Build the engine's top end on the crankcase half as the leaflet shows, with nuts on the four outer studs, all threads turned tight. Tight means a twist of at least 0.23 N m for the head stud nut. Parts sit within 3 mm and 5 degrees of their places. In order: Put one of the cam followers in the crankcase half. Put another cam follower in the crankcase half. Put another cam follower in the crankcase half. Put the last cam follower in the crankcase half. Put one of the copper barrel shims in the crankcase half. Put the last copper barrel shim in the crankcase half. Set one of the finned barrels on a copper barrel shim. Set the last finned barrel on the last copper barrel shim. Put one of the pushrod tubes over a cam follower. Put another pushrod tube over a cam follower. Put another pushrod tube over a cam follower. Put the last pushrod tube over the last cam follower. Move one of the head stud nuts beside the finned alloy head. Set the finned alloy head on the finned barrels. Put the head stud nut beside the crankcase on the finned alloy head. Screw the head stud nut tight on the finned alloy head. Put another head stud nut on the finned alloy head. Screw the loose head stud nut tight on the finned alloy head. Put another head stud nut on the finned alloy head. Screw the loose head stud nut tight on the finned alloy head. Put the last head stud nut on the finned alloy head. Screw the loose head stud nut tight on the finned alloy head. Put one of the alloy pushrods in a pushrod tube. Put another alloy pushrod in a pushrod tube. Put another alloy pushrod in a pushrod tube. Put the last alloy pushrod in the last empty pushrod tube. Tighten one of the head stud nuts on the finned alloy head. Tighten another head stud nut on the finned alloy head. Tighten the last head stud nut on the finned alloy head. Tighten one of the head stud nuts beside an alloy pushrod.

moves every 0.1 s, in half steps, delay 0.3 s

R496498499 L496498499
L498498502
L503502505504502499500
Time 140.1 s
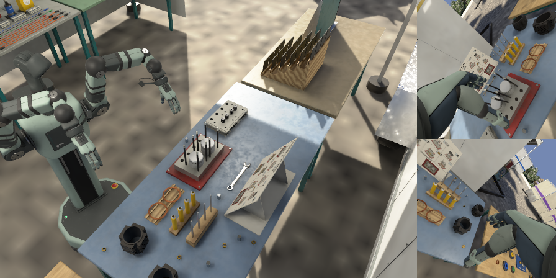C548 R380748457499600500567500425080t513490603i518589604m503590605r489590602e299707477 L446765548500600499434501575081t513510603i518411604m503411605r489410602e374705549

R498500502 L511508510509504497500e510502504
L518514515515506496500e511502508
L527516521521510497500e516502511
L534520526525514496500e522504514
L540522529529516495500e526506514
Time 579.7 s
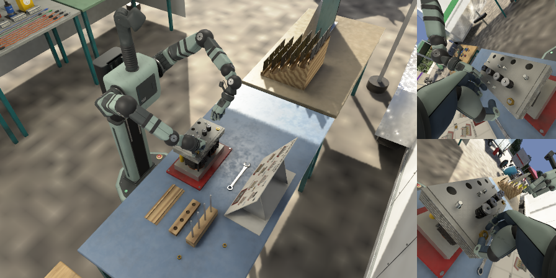C548 R479805510500600500530500595011t514523590i515556591m506537563r492534555e414724503 L506785548501600499572500569015t514480591i514442591m505463563r492466555e490719626

Ri500496500
Rt500502500i500499500
Rt500505499i500498499m500500498r500500499
Rt501508497i501495497m500500497r500500497
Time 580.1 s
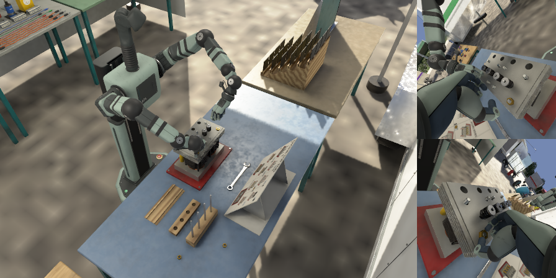C548 R479805511500600500521500598009t514523590i515552591m506537563r492534555e416726504 L505785549501600499572500569015t514480591i514442591m505463563r492466555e490719626

R498500502500508500500t501509496i501493496
R498500502500546500500m500500497
R498498502500588500500t501510496i502492496m500500497r500500498e449458491
R495498503500606500500t501510497r500500498
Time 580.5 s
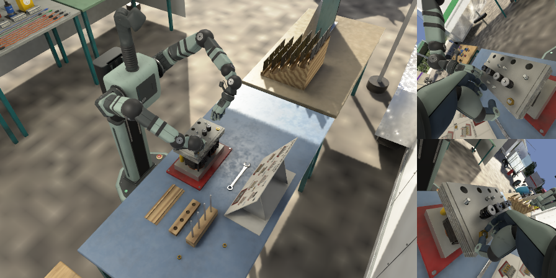C548 R480805510500600500523500597006t515525590i515551591m506537560r492534553e415726503 L506785548500600499572500569015t514480591i514442591m505463563r492466555e490719626

R495500503500608500500m500500497r500500498
R497500504500610500500r500500498
R497500506500610502500
R497500506500610502500m500500498r500501498
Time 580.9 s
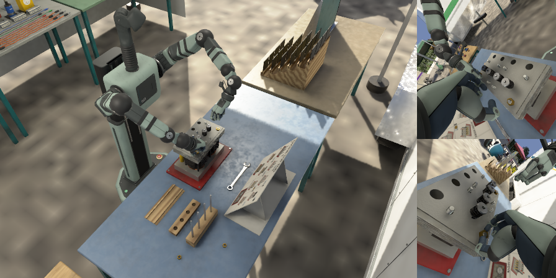C548 R479805510500600501583500556006t514526590i516551591m506537557r492534551e404716503 L505785548501600499572500569015t514480591i514442591m505463563r492466555e490719626

R499502508500608500500
R499502508498608500500
R499502508500602500500t501507497i500493497
R501500508500564500500t501502499i500497499
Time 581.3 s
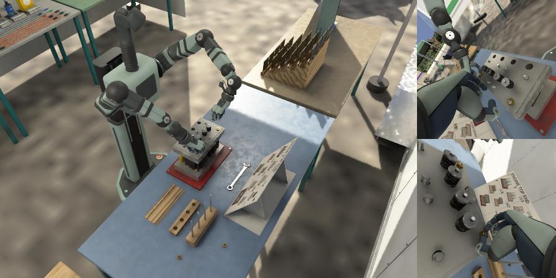C548 R479805510499600501597501476005t514526590i516551591m506537554r492535549e405707514 L505785548501600499572500569015t514480591i514442591m505463563r492466555e490719626

R501500508498522500500t500499500i501500500m500500501
Ri501500499
R497502504500500500500t501498500i501501499
hold
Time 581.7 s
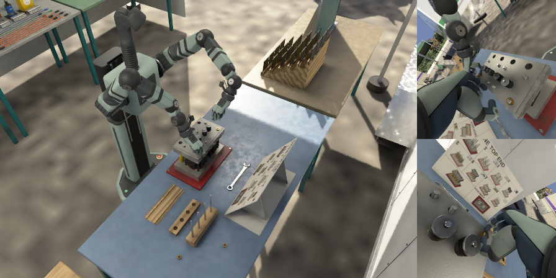C548 R479805510499600500574501432006t513526590i516552592m506537554r492535548e414705527 L506785549500600499572500569015t514480591i514442591m505463563r492466555e490719625

Rt500497500i500502500
Rt500499500i499502500
R498498500500492500500
R498498500500454500500i499501500m500500502r500499502
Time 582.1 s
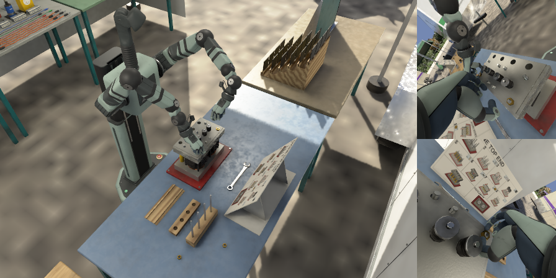C548 R479806511499600500574501432009t514524590i517553591m506537555r492535548e414706527 L506785549500600499572500569015t514480591i514442591m505463563r492466555e490719626

R498500500502412500500m500500504r500499504
R494500497502394500500t500499500m500500505r500499505
R495498495500390500500i499501501m500500505r500500505
R498498498500390498500
